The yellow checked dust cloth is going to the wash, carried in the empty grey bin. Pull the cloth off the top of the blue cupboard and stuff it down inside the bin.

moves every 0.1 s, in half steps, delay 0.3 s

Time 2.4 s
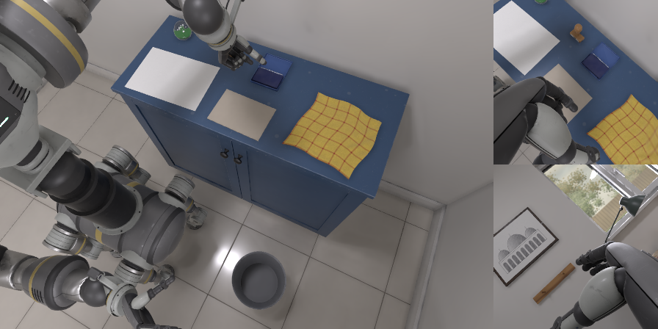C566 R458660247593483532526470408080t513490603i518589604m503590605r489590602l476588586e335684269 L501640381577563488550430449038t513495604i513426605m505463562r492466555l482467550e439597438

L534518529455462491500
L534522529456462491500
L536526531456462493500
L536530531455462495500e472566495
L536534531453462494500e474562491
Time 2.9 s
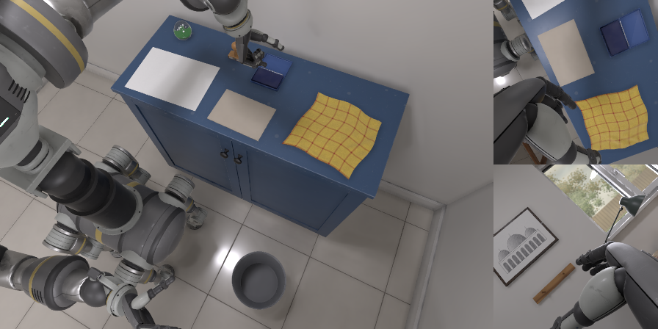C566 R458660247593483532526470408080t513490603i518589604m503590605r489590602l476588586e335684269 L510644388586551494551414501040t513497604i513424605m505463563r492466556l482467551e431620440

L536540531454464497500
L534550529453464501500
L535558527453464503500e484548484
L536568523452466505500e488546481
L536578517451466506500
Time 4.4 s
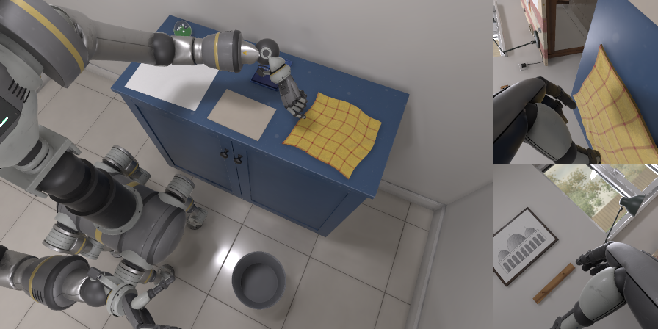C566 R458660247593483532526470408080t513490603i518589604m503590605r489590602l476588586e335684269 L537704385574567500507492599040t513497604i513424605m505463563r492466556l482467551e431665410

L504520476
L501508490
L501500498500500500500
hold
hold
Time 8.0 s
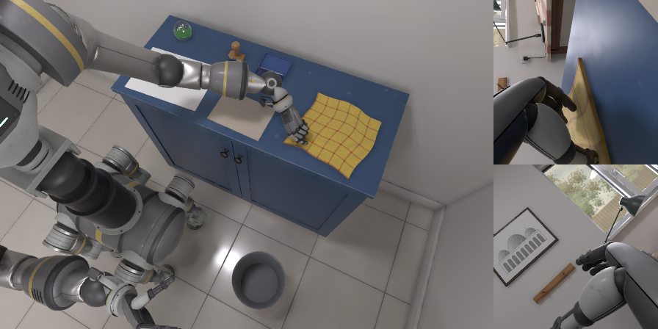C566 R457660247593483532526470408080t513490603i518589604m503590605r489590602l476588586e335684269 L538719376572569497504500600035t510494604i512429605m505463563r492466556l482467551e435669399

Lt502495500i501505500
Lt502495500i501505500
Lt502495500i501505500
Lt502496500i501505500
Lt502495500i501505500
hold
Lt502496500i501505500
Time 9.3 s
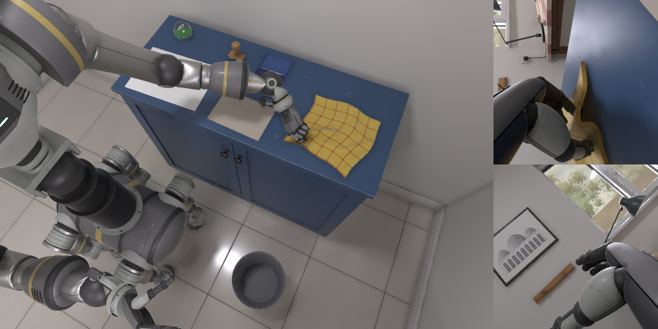C566 R457660247593483532526470408080t513490603i518589604m503590605r489590602l476588586e335684269 L538719376572569497504500600019t511483604i512439605m505463563r492466556l482467551e435669399

Li501506500
Lt502496501i501507500
Lt502496500i501507499
L500504500t502495500i501508499
L500494500t502494500i501507500
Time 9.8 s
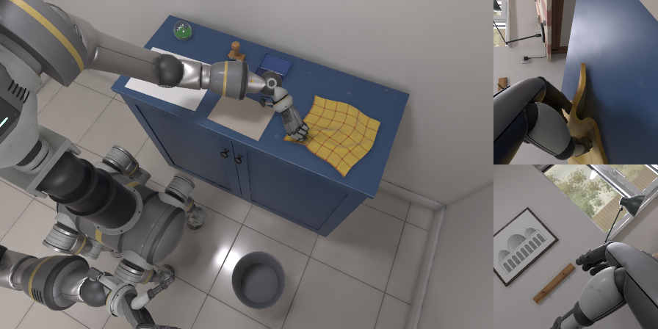C566 R457660247593483532526470408080t513490603i518589604m503590605r489590602l476588586e335684269 L538719376572569497504500600013t511479604i512444606m505463563r492466556l482467551e435669399

L500478500
L500458500t501495500i501506500
L497444497t500495500i501507499
L494432487t500495500i501507499
L492424480499502497500t500494500i501506499
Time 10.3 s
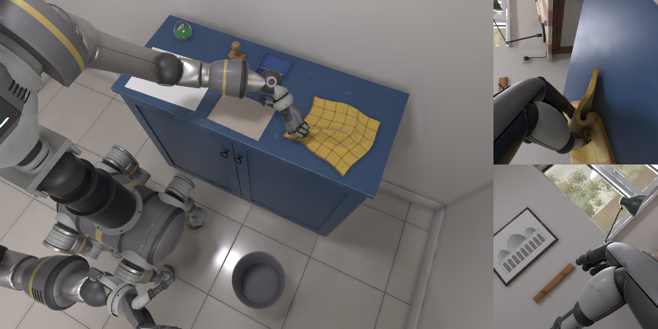C566 R458660247593483532526470408080t513490603i518589604m503590605r489590602l476588586e335684269 L538714376572569498504500600002t513473605i513452606m505463563r492466556l482467551e434668402

L490422469499502496500t500492499i501507498e488496517
L486428461499500496500i501504499
L482434449498500493500t501483493i503517493m500500498r500500499l500500499
L479442444498500493500t503469485i506531483m500500497r500500497l500500498
L482458447499500496500t506459473i510540470l501500498
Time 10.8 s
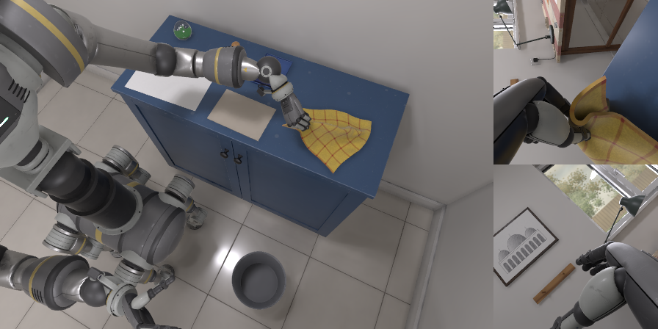C566 R458660247593483532526470408080t513490603i518589604m503590605r489590602l476588586e335684269 L536695369574568497504500600000t513470606i514455606m505463563r492466556l482467551e431666408

L487474459t506459474m500500497l501500498
L491488476501500498500r500500498l501500498
L496494492m500500497r500500498
Lr500500498l500500498
Lm500500497r500500498l500500498
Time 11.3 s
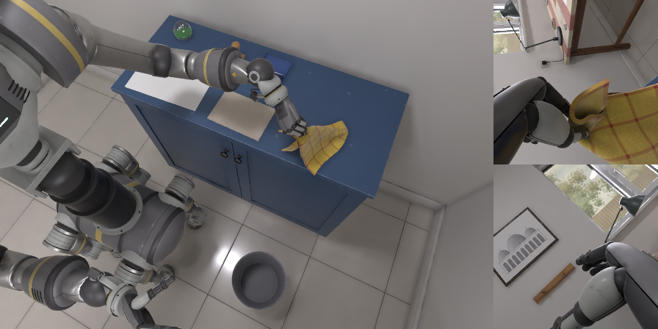C566 R458660247593483532526470408080t513490603i518589604m503590605r489590602l476588586e335684269 L532685357576565497504500600000t513468605i514456606m505463559r492466553l483467548e429667407

Lr500500498
Lm500500498r500500498l500500498
L498500489m500500498r500500498
L488502466498502499500l500499498
L477506437498504499500m500499498r499499499
L468510409500506500500
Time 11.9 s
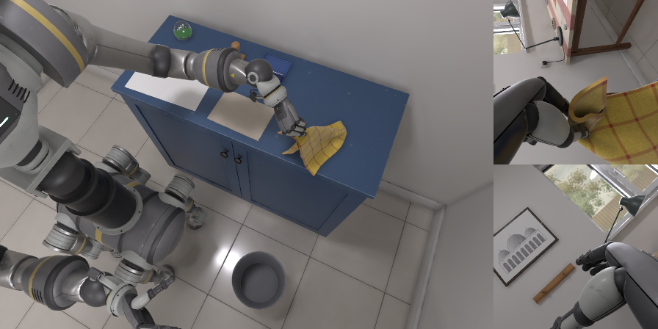C566 R458660247593483532526470408080t513490603i518589604m503590605r489590602l476588586e335684269 L531685356576565497504500600000t513468605i514456606m505463554r492466549l482467544e429668407

L462516390500508500500l500499499
L460524384500510500500r500499499
L461532387500510500500
L462536390500508500500i510540471r500499499
L461544391500508500500r500499499
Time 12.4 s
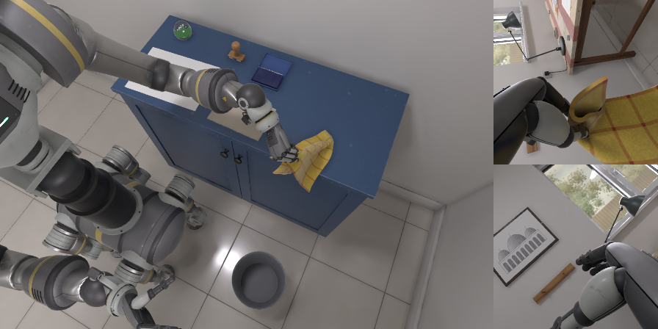C566 R458660247593483532526470408080t513490603i518589604m503590605r489590602l476588586e335684269 L523689332576564492510500599000t513468605i514456606m505462553r491465548l482465543e428674396

L461548393500510500500
L462552396500510500500r500499500
L463558398500508500500
L463562398500508500500e499504449
L464566403500510500500e514496460
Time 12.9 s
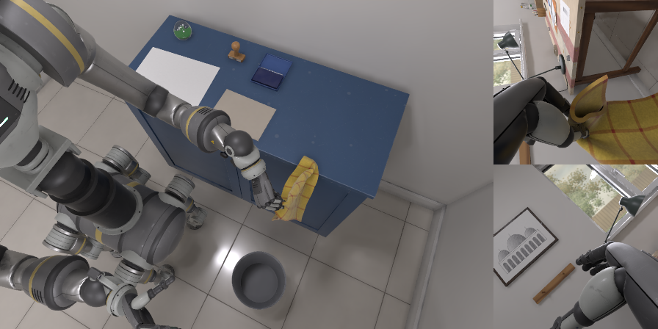C566 R458660247593483532526470408080t513490603i518589604m503590605r489590602l476588586e335684269 L513701303575564485519500598000t513468605i514455606m505462552r492464547l482465542e425680378

L468572409500512500500e524492466
L469580413500512500500e525490458
L473582425500512500500e523488453
L476576441498512499500e525484458
L483566462498510499500e530482468
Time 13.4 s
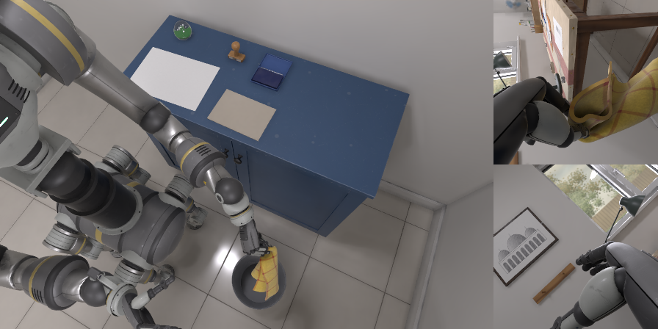C566 R458660247593483532526470408080t513490603i518589604m503590605r489590602l476588586e335684269 L504720277574564479528500596000t513467605i514455606m505462552r492464547l482465542e428679365

L492552480500508500500e531482479
L498534493500506500500
L501516498
hold
hold
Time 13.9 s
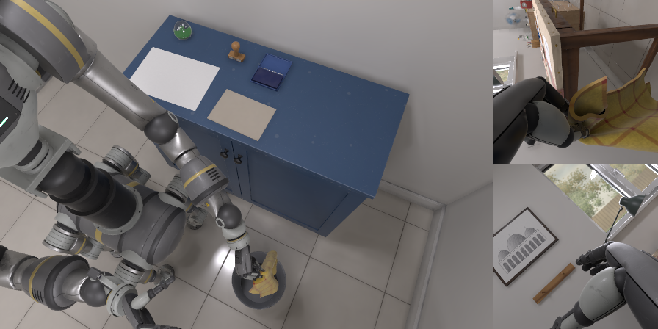C566 R458660247593483532526470408080t513490603i518589604m503590605r489590602l476588586e335684269 L501736268572564473535500594000t513467605i514455606m505462552r492464547l482465542e435675357

hold
hold
hold
hold
hold
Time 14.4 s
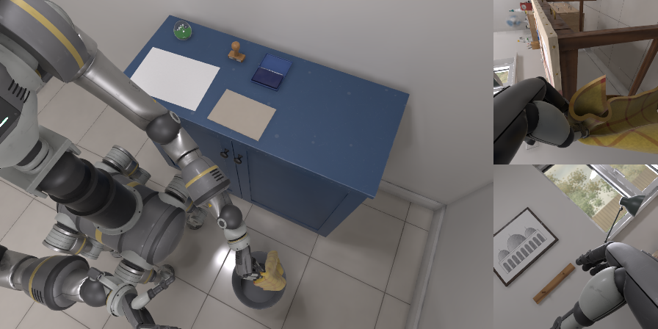C566 R458660247593483532526470408080t513490603i518589604m503590605r489590602l476588586e335684269 L501736268572564472536501593000t513467605i514455606m505462552r492464547l482465542e435675357

hold
hold
hold
hold
hold
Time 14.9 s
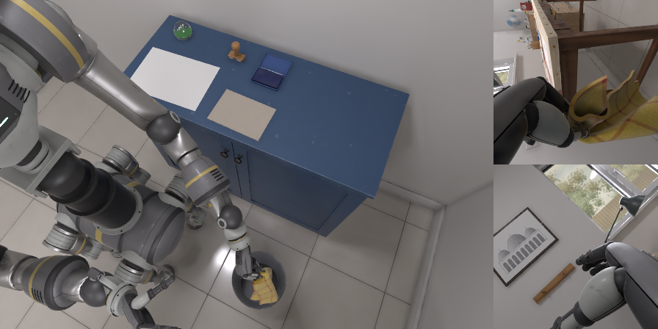C566 R458660247593483532526470408080t513490603i518589604m503590605r489590602l476588586e335684269 L501736268572564472536501593000t513467605i514455606m505462552r492464547l482465542e435675357

hold
hold
hold
hold
hold
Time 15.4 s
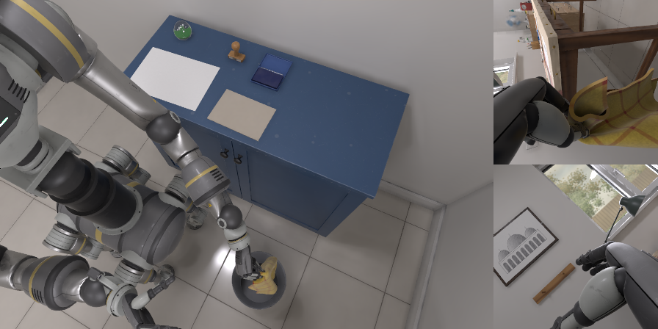C566 R458660247593483532526470408080t513490603i518589604m503590605r489590602l476588586e335684269 L501736268572564472536501593000t513467605i514455606m505462552r492464547l482465542e435675357

hold
Li510540471
hold
hold
hold
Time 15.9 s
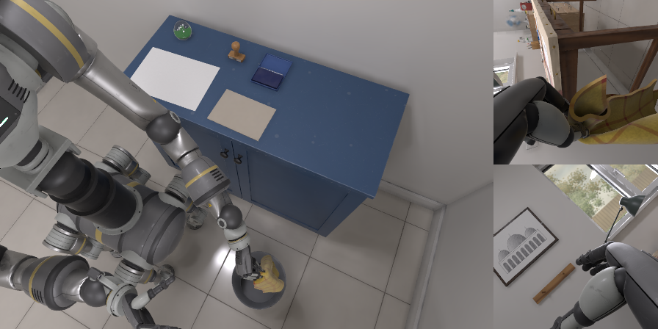C566 R458660247593483532526470408080t513490603i518589604m503590605r489590602l476588586e335684269 L501736268572564472536501593000t513467605i514455606m505462552r492464547l482465542e435675357

hold
hold
hold
hold
hold
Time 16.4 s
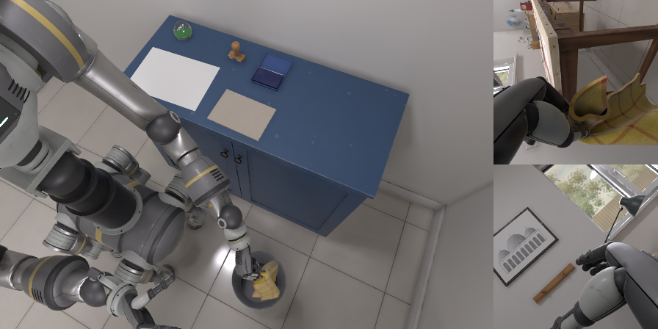C566 R458660247593483532526470408080t513490603i518589604m503590605r489590602l476588586e335684269 L501736268572564472536501593000t513467605i514455606m505462552r492464547l482465542e435675357

hold
hold
hold
hold
hold
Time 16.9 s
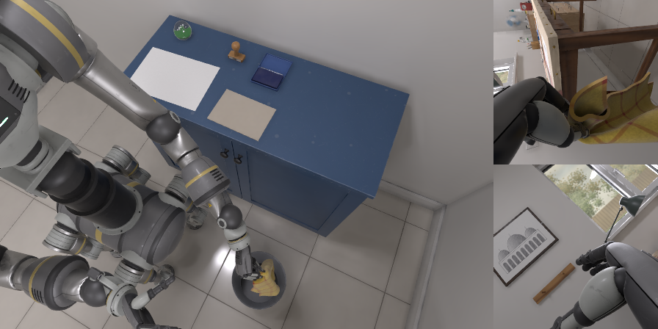C566 R458660247593483532526470408080t513490603i518589604m503590605r489590602l476588586e335684269 L501736268572564472536501593000t513467605i514455606m505462552r492464547l482465542e435675357

hold
hold
hold
hold
hold
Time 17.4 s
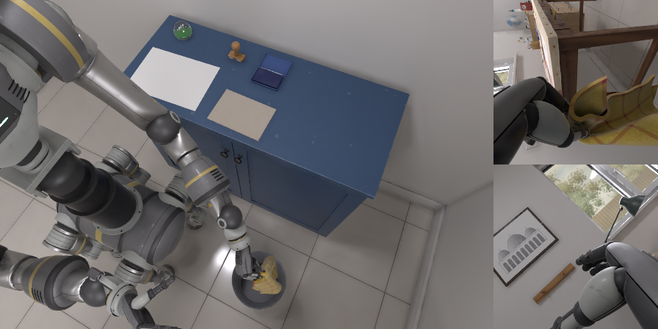C566 R458660247593483532526470408080t513490603i518589604m503590605r489590602l476588586e335684269 L501736268572564472536501593000t513467605i514455606m505462552r492464547l482465542e435675357

hold
hold
hold
hold
Li510540471
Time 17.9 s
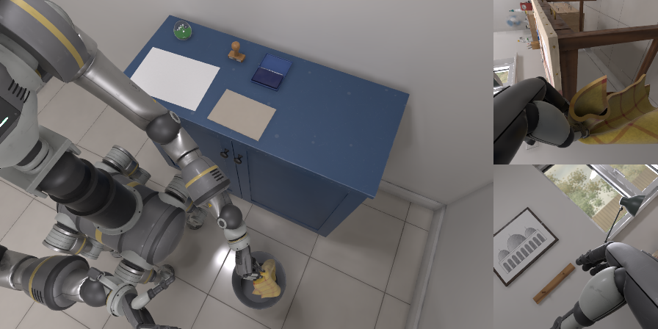C566 R458660247593483532526470408080t513490603i518589604m503590605r489590602l476588586e335684269 L501736268572564472536501593000t513467605i514455606m505462552r492464547l482465542e435675357

hold
hold
hold
hold
hold
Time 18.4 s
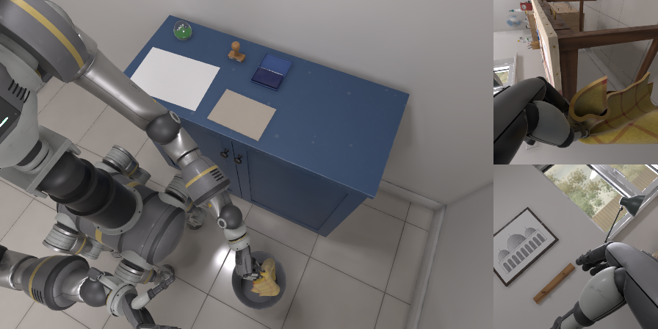C566 R458660247593483532526470408080t513490603i518589604m503590605r489590602l476588586e335684269 L501736268572564472536501593000t513467605i514455606m505462552r492464547l482465542e435675357

hold
hold
hold
R500504500 L499506502502500501500e496508499
R500516500e499512502 L497516501e491522497
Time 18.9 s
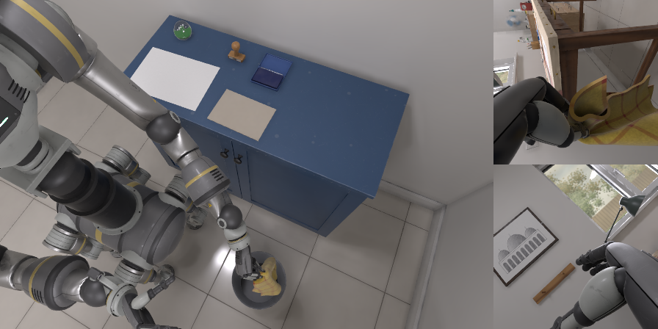C566 R458660247593483532526470408080t513490603i518589604m503590605r489590602l476588586e335684269 L501736268572564472536501593000t513467605i514455606m505462552r492464547l482465542e435675357

R500528500e499522502 L496530501501500503500e485538495
R503540499501500503500e500532500 L497540501e484552497
R503548499e499536496 L499552502e487560495
R500556500e497538490 L499560502500500500500e488560492
R500554500e497536490 L500556500e489560494
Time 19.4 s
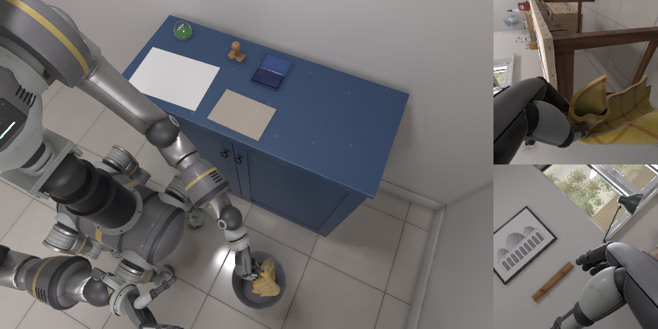C566 R458666247593484532527470408080t513490603i518589604m503590605r489590602l476588586e335688269 L500742268571565473536500593000t513467605i514455606m505462552r492464547l482465542e433682356

R500546500502500501500e498536493 L497548501e488560498
R500540500e499534496 L499542502500500500500e486558497
R500542500e500532494 L499542502e487556495
R501542498e500532494 L500540500e489554496
R500542500499500502500e498530493 L499544502501500503500e489554496
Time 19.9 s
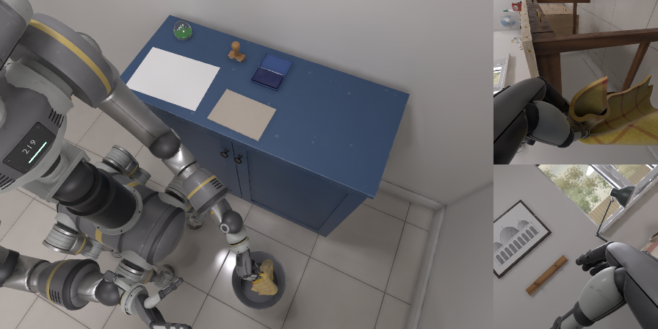C566 R458680247593484532527472408080t513490603i518589604m503590605r489590602l476588586e335698267 L499757269570566473536500593000t513467605i514455606m505462552r492464547l482465542e430698355

R500540500e498530493 L499540502i510540471e489554496
R500540500e499530491 L498540499e487554495
R500540500e499530489 L500542500e486554493
R500542500e499528489 L501542503e486552493
R500540500e499526489 L500540500e486550491
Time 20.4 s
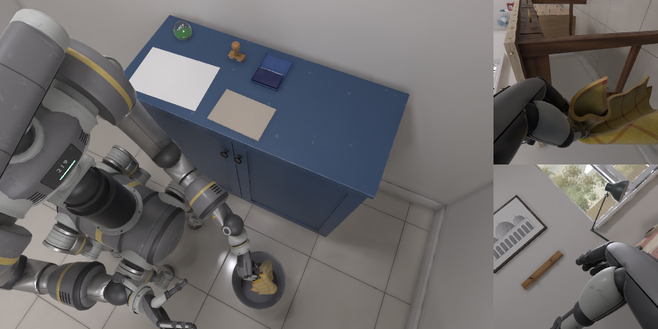C566 R458691247594485532527471408080t513490603i518589604m503590605r489590602l476588586e334706265 L499768269569567473536500593000t513467605i514455606m505462552r492464547l482465542e427713353

R500536500e500526487 L501536498e486548491
R499536502e500526487 L502536501501498498500e487548489
R499538502501500498500e500524487 L502538501e485546488
R498536499e501524485 L503536499499500497500e486544485
R500536500499500497500e501524485 L505532498e487544483
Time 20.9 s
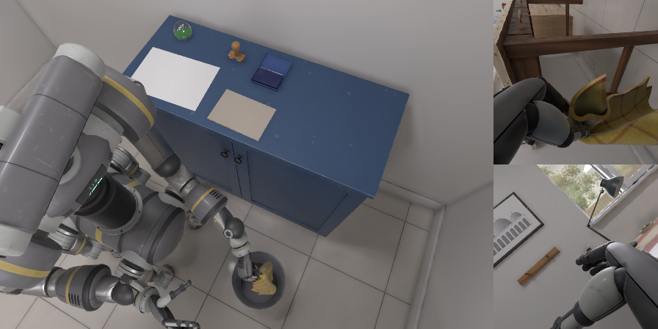C566 R458702247594485532527471408080t513490603i518589604m503590605r489590602l476588586e334713262 L499779269570566473536500593000t513467605i514455606m505462552r492464547l482465542e423726351

R500530500e502524488 L505526498499500497500e483542481
R500520500499500497500e501522492 L507516498e483538481
Re500514494 L507504498499500497500e486522480
R500498500499500497500 L505498498499500497500e492504487
L501496498
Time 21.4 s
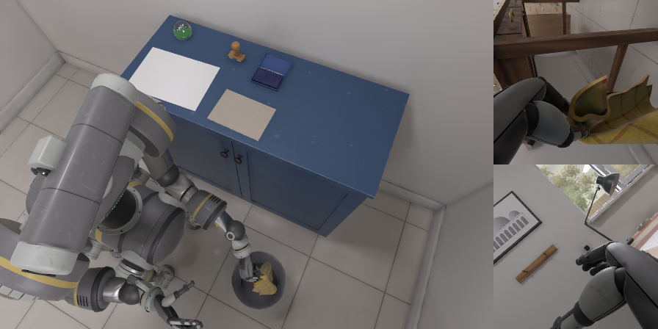C566 R458711247593484532526470408080t513490603i518589604m503590605r489590602l476588586e334719259 L500787268571565473536500593000t513467605i514455606m505462552r492464547l482465542e419737346

hold
hold
hold
hold
hold
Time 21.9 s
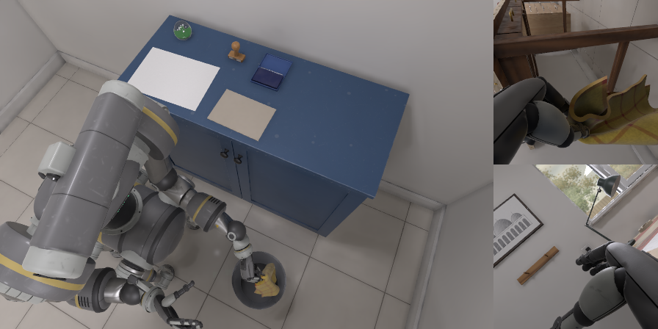C566 R458710247593483532526469408080t513490603i518589604m503590605r489590602l476588586e335720258 L501786268572564473536500593000t513467605i514455606m505462552r492464547l482465542e418738345

L498518499503500503500e511502506
L498536499508500507500i510540471e524504510
L498558499514500509500e537506509
L497572501519500511500e545504505
L496580501521500514500e551502501
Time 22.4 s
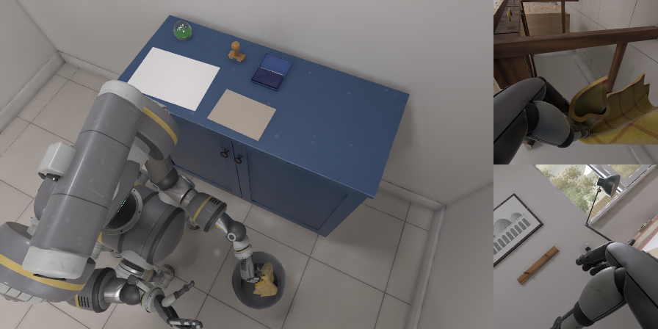C566 R458710247593483532526470408080t513490603i518589604m503590605r489590602l476588586e335720258 L500790268570566474536498593000t513467605i514455606m505462552r492464547l482465542e420738346

L496580501519500513500e553500495
L494580504519500513500e544498482
L494578504521502514500e545496475
L490578503519502513500e548494470
L492580506518500510500e555490468
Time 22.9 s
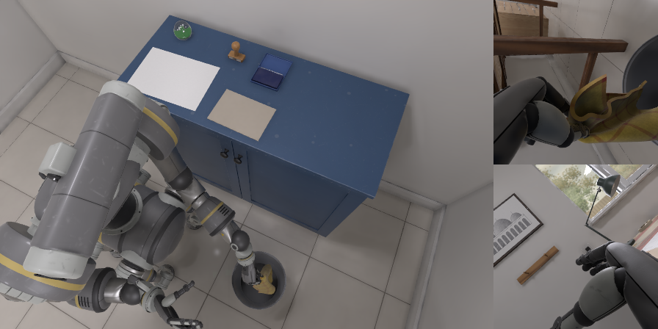C566 R458710247593483532526470408080t513490603i518589604m503590605r489590602l476588586e334720258 L500811269562577487536486592000t513467605i514455606m505462552r492464547l482465542e433739345

L488578504512500508500e560486466
L489576507
L490560509
L492540506
L494526504
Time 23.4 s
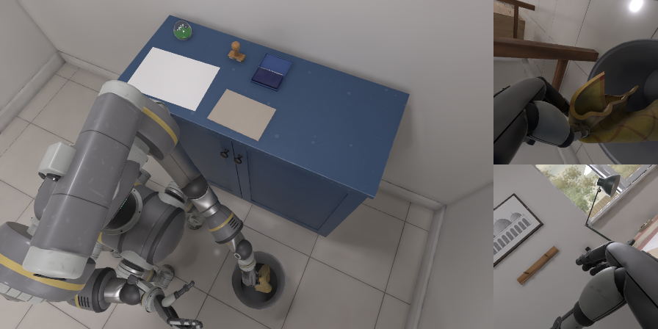C566 R458710247593483532526470408080t513490603i518589604m503590605r489590602l476588586e334720258 L497832271556583497538478590000t513467605i514455606m505462552r492464547l482465542e448736335

L499514504500500500500
L501504503
hold
hold
hold
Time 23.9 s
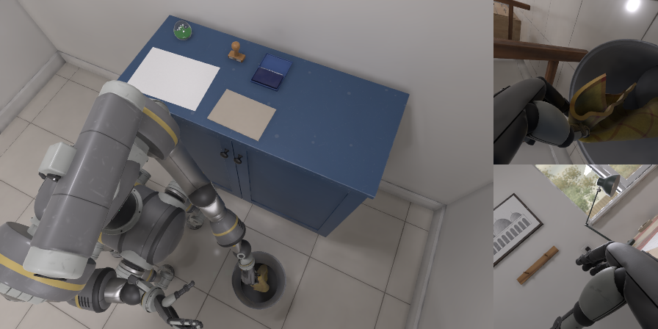C566 R458710247593483532526470408080t513490603i518589604m503590605r489590602l476588586e335720258 L496838273556583497538477590000t513467605i514455606m505462552r492464547l482465542e453733329

Li510540471
hold
hold
hold
Lt505462476
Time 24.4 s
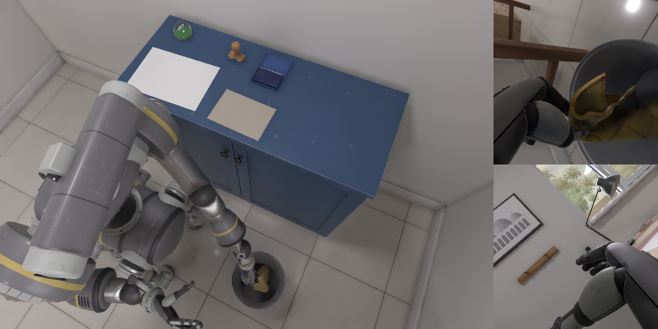C566 R458710247593483532526470408080t513490603i518589604m503590605r489590602l476588586e334720258 L497838272556583497538477590000t513467605i514455606m505462552r492464547l482465542e453733329

Lt503474486i506527484m500501502r500500501l500500501
Lt500502498i501503497m500502506r500501503l501501504
Lt499522500i499477500m500500507r500503506l501503505
Lt499525500i499472499r500502506l500501506
Lt499523500i499473499m500499503
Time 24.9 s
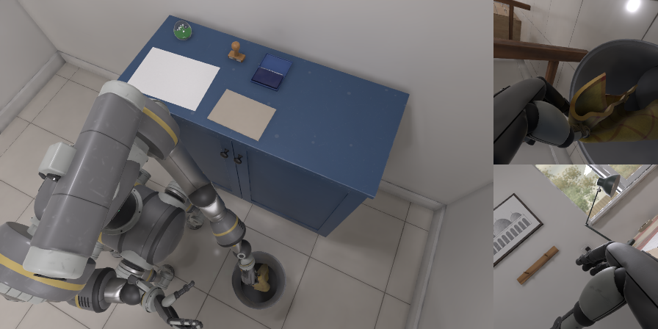C566 R458710247593483532526470408080t513490603i518589604m503590605r489590602l476588586e334720258 L497838272556583497538477590000t513469604i514455606m505463555r492464548l482466544e453733329

Lt500510499i500490499m500500502r500500503
Lt500502500i500499500m500501503l500500501
hold
hold
Lt500499500
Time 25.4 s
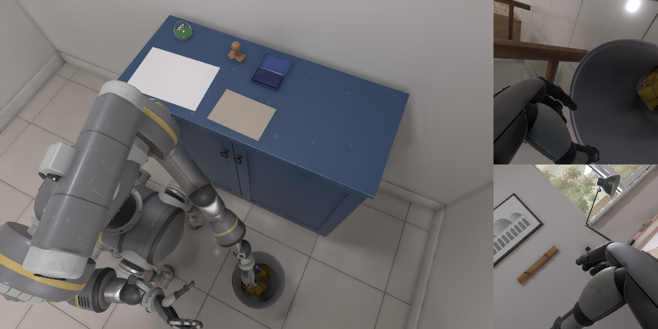C566 R458710247593483532526470408080t513490603i518589604m503590605r489590602l476588586e334720258 L497838272556583497538477590035t513493604i513428605m505463561r492466555l482467550e453733329

hold
hold
hold
L500498500
L503490499499500497500e500508525
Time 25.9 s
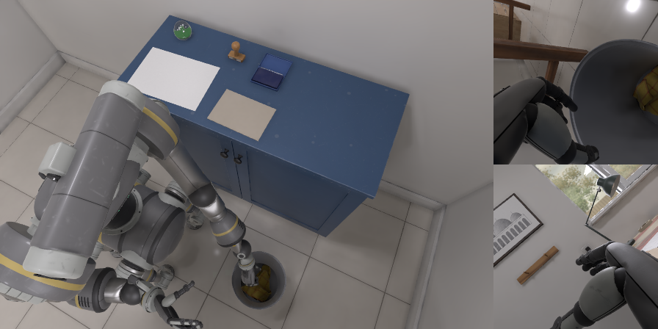C566 R458710247593483532526470408080t513490603i518589604m503590605r489590602l476588586e334720258 L497838272556583497538477590033t512492604i513429605m505464563r492466555l482467550e453733329

L503480499495500496500e495512545
L503468499491500495500e486516559
L503456497487500494500
L506442496484500490500
L508432494482498490500
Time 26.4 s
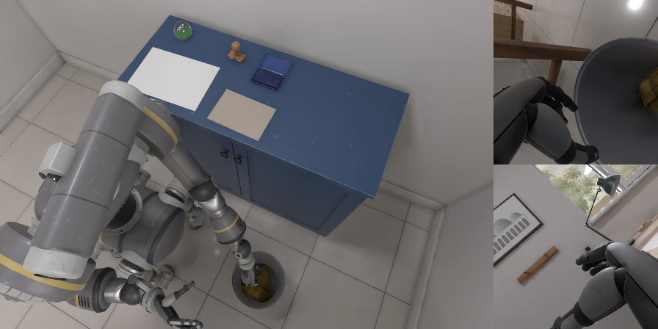C566 R458710247593483532526470408080t513490603i518589604m503590605r489590602l476588586e335720258 L497834272558581494538480590033t512492604i513429605m505464563r492466555l482467550e452735337

L511428493481498487500
L511432493481500487500
L506444494484500490500
L503460497490500492500
L503478497493500495500
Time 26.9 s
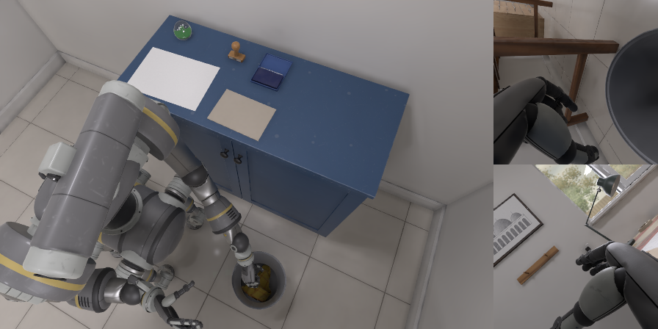C566 R458710247593483532526470408080t513490603i518589604m503590605r489590602l476588586e335720258 L499816269566573482536491593033t512492604i513429605m505464563r492466555l482467550e443738351

hold
hold
hold
hold
hold
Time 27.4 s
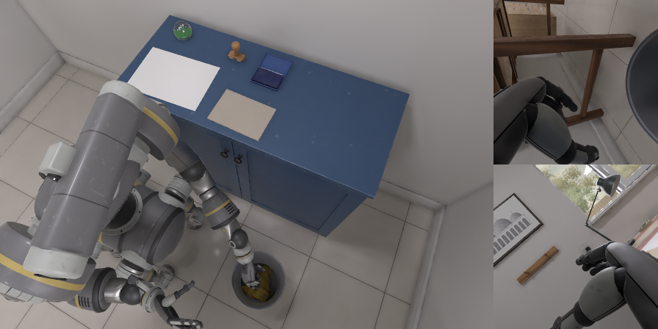C566 R458710247593483532526470408080t513490603i518589604m503590605r489590602l476588586e335720258 L500811269568570478536495593033t512492604i513429605m505464563r492466555l482467550e442738354

hold
hold
hold
hold
hold
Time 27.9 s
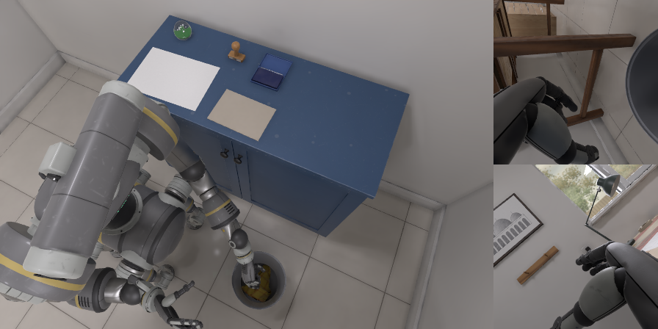C566 R458710247593483532526470408080t513490603i518589604m503590605r489590602l476588586e334720258 L500811269568570478536495593033t512492604i513429605m505464563r492466555l482467550e442738354

hold
hold
hold
hold
hold
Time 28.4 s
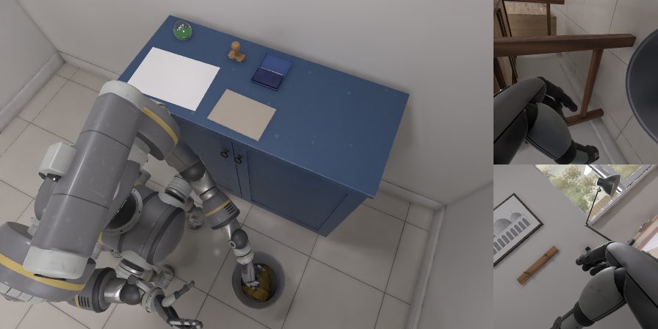C566 R458710247593483532526470408080t513490603i518589604m503590605r489590602l476588586e335720258 L500811269568570478536495593033t512492604i513429605m505464563r492466555l482467550e442738354

done
